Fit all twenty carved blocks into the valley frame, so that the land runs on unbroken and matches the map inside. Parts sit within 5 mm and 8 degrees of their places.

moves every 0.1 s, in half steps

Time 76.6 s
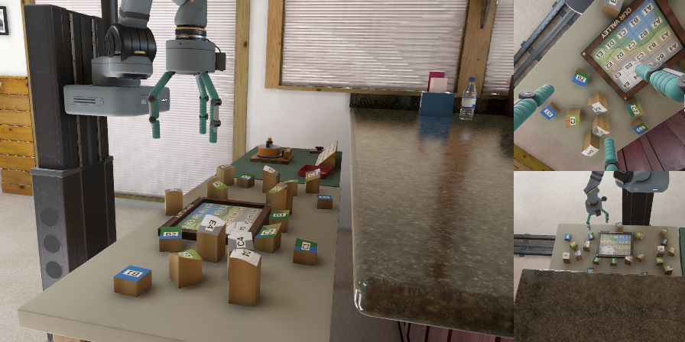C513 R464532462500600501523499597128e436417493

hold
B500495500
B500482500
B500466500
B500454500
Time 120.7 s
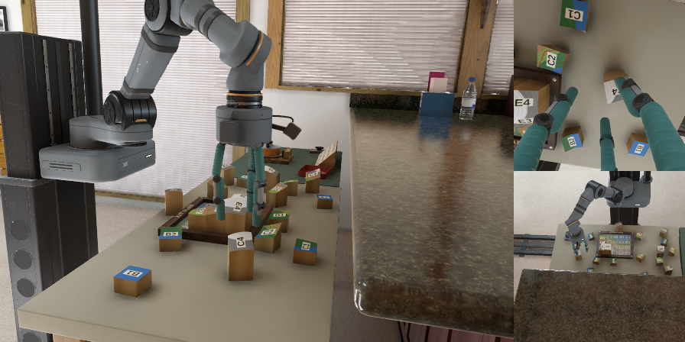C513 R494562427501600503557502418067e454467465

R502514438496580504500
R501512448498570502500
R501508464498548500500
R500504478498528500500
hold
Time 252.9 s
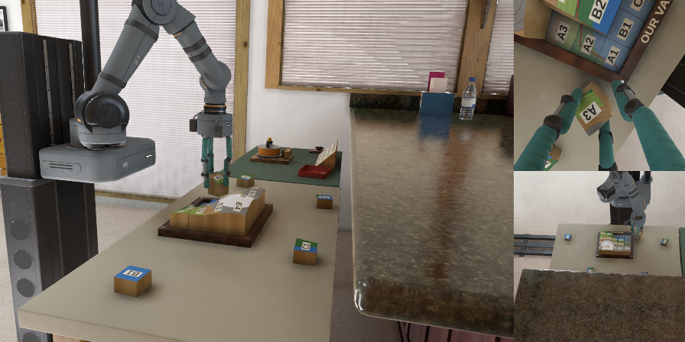C513 R470572530500600500437500423051e434458505

R513414487500574502500
R515428485500588502500
R517458486500596502500
R517484486500598500500
R519496486498596500500
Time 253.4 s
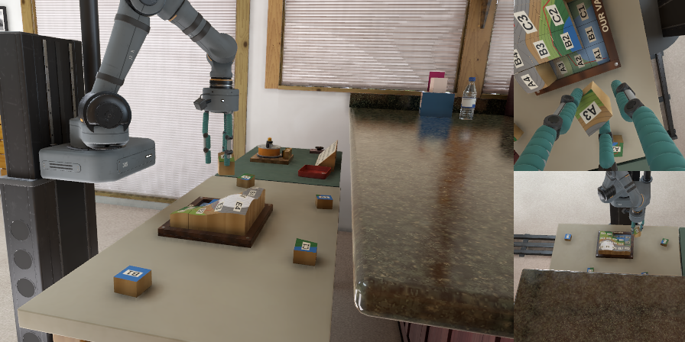C513 R474556527499600500400499492051e429455500

R519500486500596500500
R519500486500596500500
R518500484500596500500
R517500486500596500500e507510495
R517500486500596500500
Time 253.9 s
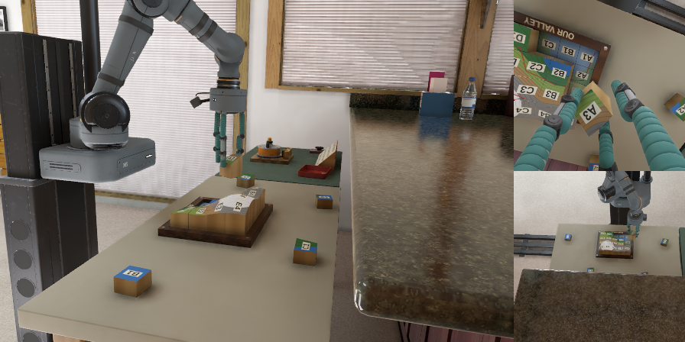C513 R479556523499600500432499573051e432456499

R517504486498596498500
R517512486498596498500
R515536487500588500500
R513558489500576500500
R511558491500554498500
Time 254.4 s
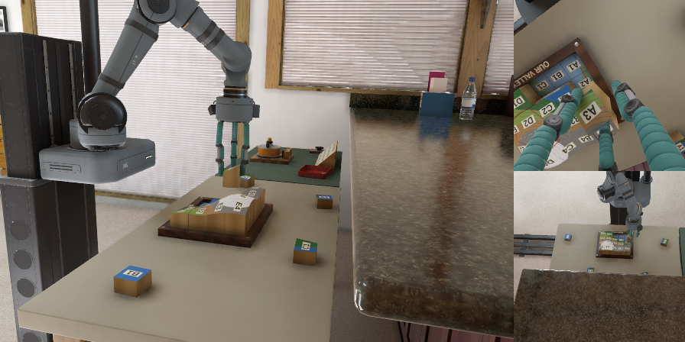C513 R483564519498600499509501600051e438460500

R505542494500532498500
R500520498
R500506500
R500500500500500500500
hold
hold
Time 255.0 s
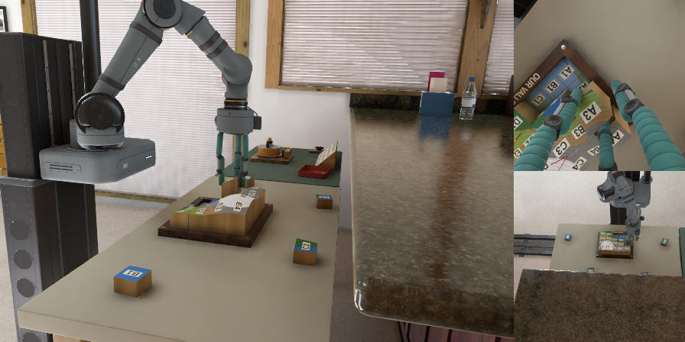C513 R484569519499600500523501597051e440461500

hold
hold
hold
Re498504498
hold
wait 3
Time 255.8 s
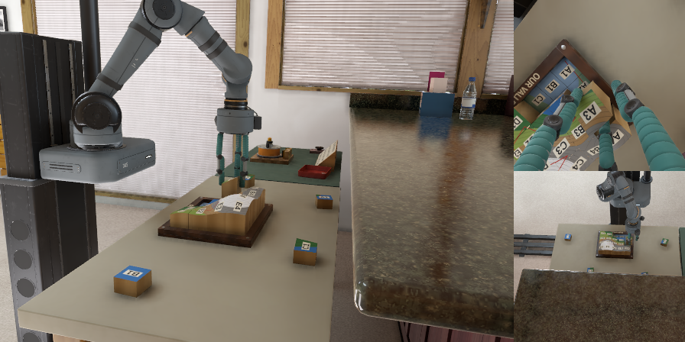C513 R484569519499600500523501597051e440462500

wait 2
R499504494
R497508488
R497508486
R497508490
R499514494
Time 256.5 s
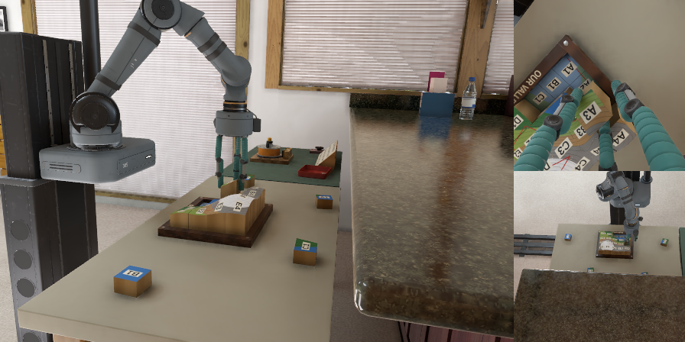C513 R483571516499600500523501597051e440462499

R498520496
R500524496
R500522498
R500516500
R500510502
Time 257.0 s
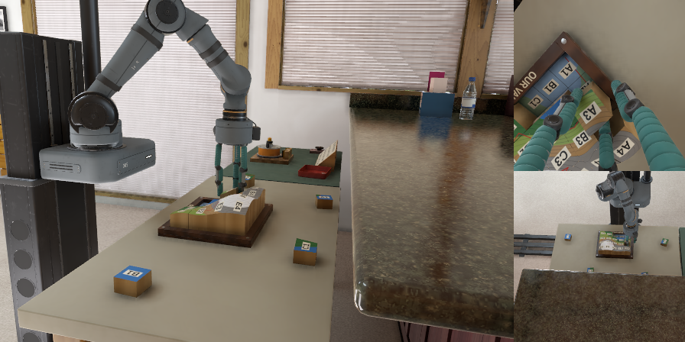C513 R483577515499600499523501597051e442464500

hold
hold
hold
hold
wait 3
R500500500500500500510
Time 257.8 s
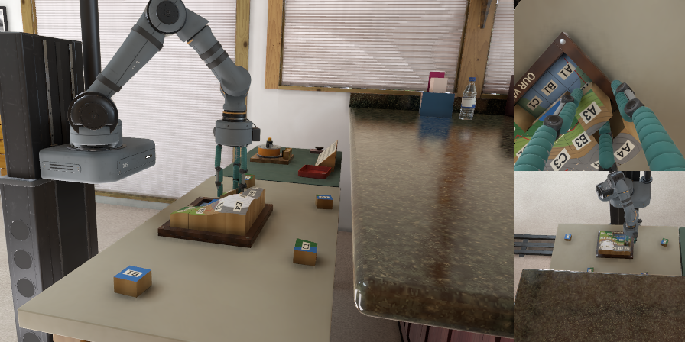C513 R483577516499600500523501597051e443465500

R500500500500500500508
hold
hold
hold
R500490500
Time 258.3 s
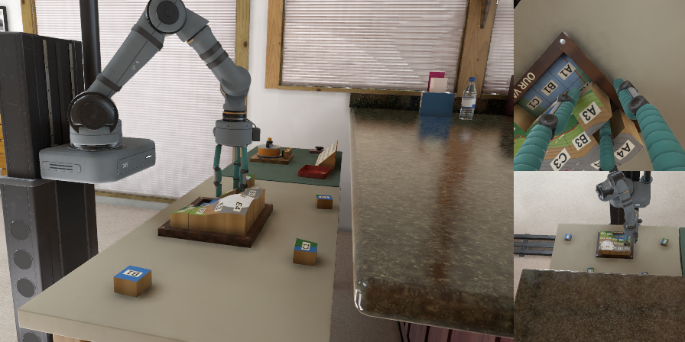C513 R483577516499600500523501597059e443465500

R500476500
R500458500
R500446500
R494454501498500498500
R484476505498500496500
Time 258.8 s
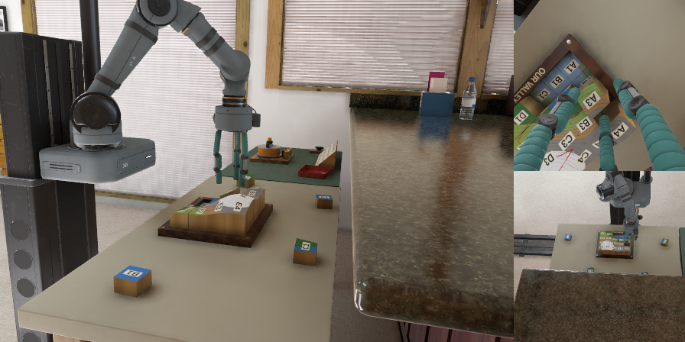C513 R483567516500600499523501597059e437460498

R461492511497500490500
R436498516495500484500
R428500518496500482500
R434506516498500482500e428488498
R459526510499500490500e461502509
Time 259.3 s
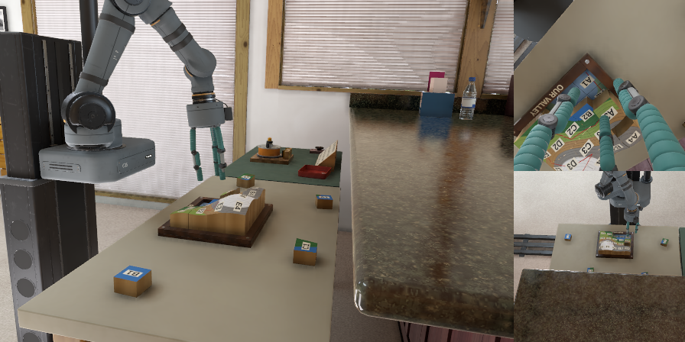C513 R468566519515599496523501597059e420455497

R480550504
R496554502500502500500
R502544502
R502528498
R508520497
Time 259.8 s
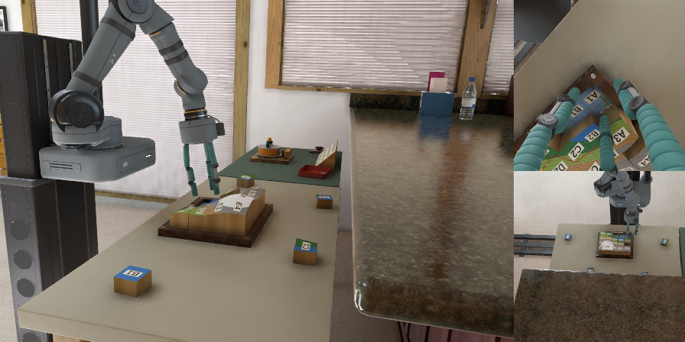C513 R466578520516599495523501597059e423459502

R516512495
R522504496
R527500494
R533500493
R529500493
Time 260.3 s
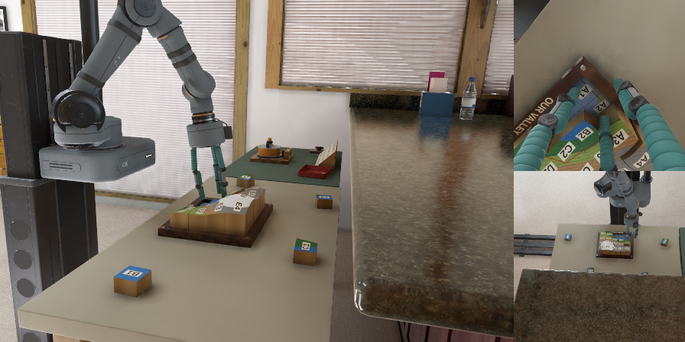C513 R472579518516599495524501597059e428461502

R516500497
R506498499
hold
R500500500
hold
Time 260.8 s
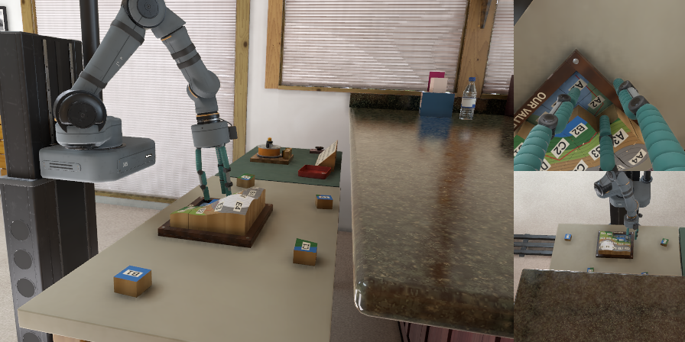C513 R474579518516599495523501597060e429461502

hold
R498498500
R494494499
R494486499
R498474500
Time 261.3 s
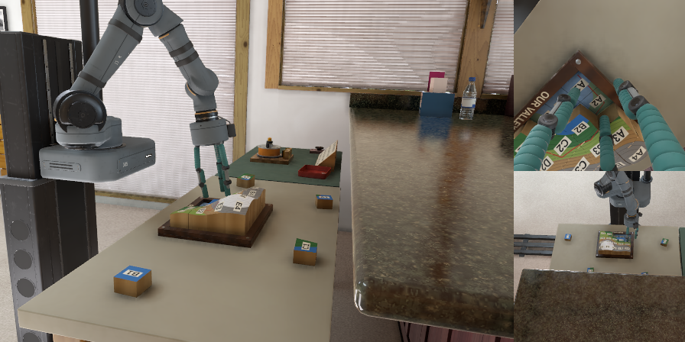C513 R473576518517599495523501597059e427460501

R500450500
R502424498500502500507
R512418483502510500500
R526430462504520500500
R544458436504534498500
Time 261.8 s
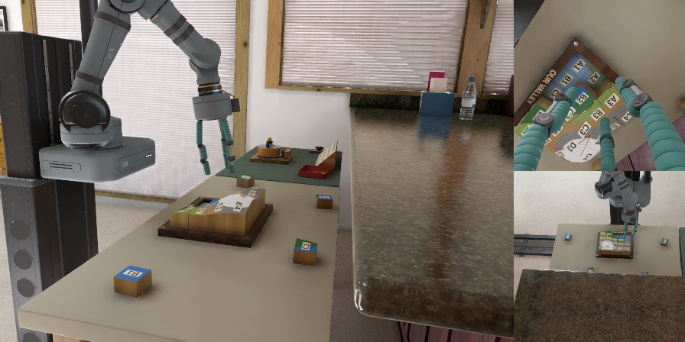C513 R477559513517599496533498594066e420455495

R560482413506548497500
R571496398508556497500
R574500392510558497500
R576502390510558495500
R574500390509560493500
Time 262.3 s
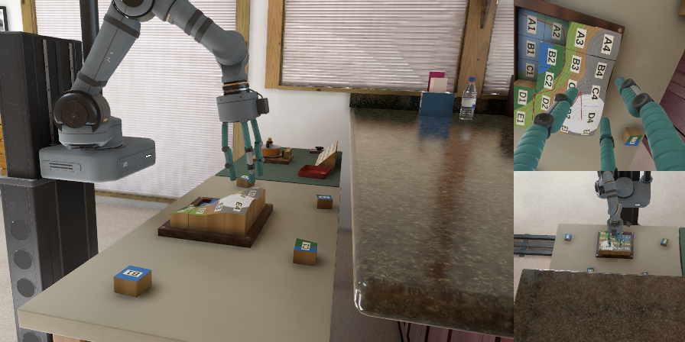C513 R497558485517599497576489564066e430458486

R576500390509560493500
R576500390509560495500
R576502388509560495500e560542453
R576502390509560495500e561550451
R574508390509558493500
